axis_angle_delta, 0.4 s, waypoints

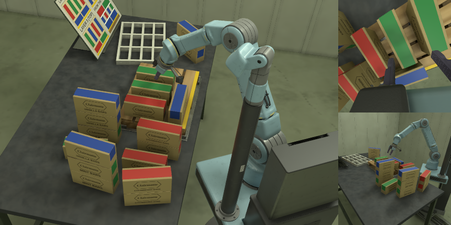R 547 264 940, 27 26 -92, 70 -72 0, 72. Base. Camera -735 663 2072, 66 -24 -71, -31 -95 3

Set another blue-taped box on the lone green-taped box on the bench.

position: 9.6 -11.2 0.6; rotation: 0.37 -0.52 -0.77 21.4
base: 0.0 0.0 0.0
